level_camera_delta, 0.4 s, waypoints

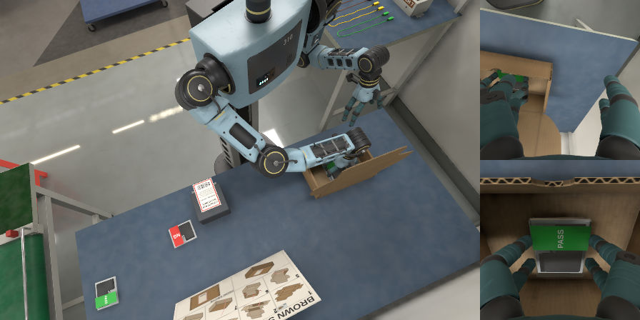R 318 977 381, 0 100 0, 93 0 36, 71, tips 19 -43 131, 19 45 131, -19 44 131, -19 -43 131. L 397 844 545, 15 96 -22, 85 -1 53, 112, tips 19 66 132, 19 -66 131, -19 -66 131, -19 66 131. Base. Camera 1811, -6 92 40, 100 7 0

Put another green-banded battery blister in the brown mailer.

R499501499500500500485t500509500i500487500m500486500r500513500 L500500500500500500500i500500500m500500500r500500500 B500500500
